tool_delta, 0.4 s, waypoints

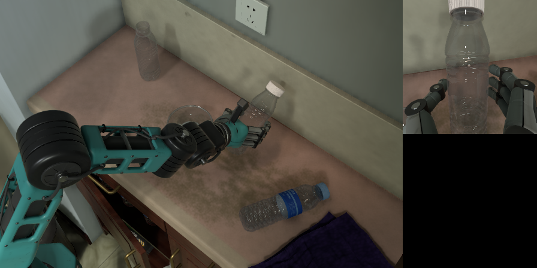R 98 957 678, 60 52 61, 70 3 -72, 56, tips 0 -38 122, 19 33 123, 0 33 123, -19 31 123. Camera 2071, -2 83 56, 100 2 0

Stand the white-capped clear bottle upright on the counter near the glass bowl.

R514452514514531491485t500505500i500497500m500498500r500496500
